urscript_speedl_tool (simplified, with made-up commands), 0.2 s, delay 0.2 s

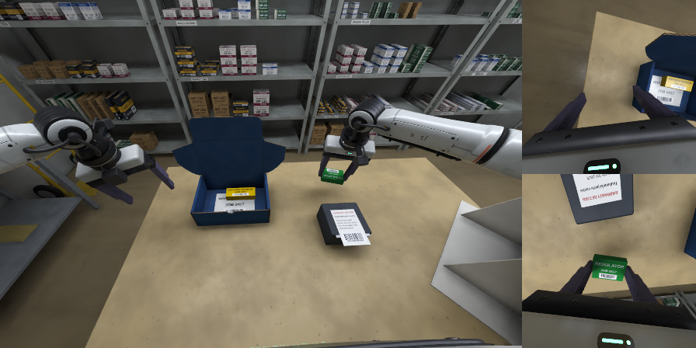R 259 449 437, 5 98 21, -97 0 25, 74. L -337 416 331, 4 98 22, 92 -12 37, 112. Base. Camera 557, 0 72 70, 100 0 0

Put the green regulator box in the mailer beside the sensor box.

right: speedl(in_tool([0.111, 0.253, -0.064, -0.05, -0.03, -0.22]), a=5)
right: rq_move(118)
left: speedl(in_tool([0.000, 0.000, 0.000, 0.00, 0.00, 0.00]), a=5)
left: rq_move(31)
set_base([0.000, 0.000, 0.00])
